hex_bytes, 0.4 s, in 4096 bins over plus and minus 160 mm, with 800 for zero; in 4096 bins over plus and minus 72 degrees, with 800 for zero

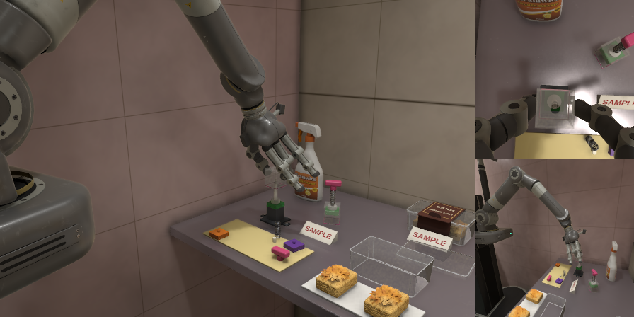R 92 309 1002, 29 92 28, 68 0 -73, 36, tips 0 -30 176, 30 108 170, 0 29 177, -30 105 172. Camera 454, -1 26 96, 100 2 0

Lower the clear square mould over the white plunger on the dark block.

770802954800800800DC2800800800800800800800800800800800800
